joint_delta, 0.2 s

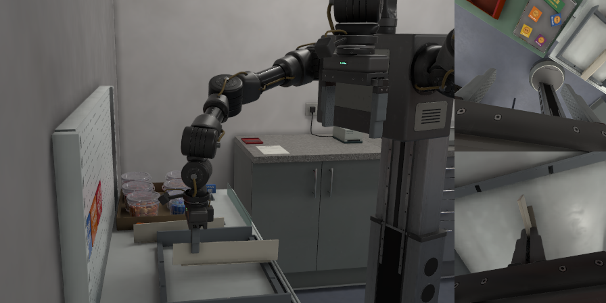R joints 78 -3 -114 49 -64 3 -16, 601 -72 78, 3 -1 -100, -31 -95 0, 3. L joints -39 140 45 100 -76 35 139, 505 382 471, 0 0 -100, 0 -100 0, 110. Torso joints 924. Base. Camera 1077 1001 610, -46 -86 -22, -88 47 1

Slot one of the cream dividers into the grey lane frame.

R505549499528513493478497 L500499500501500499500500 B500500500
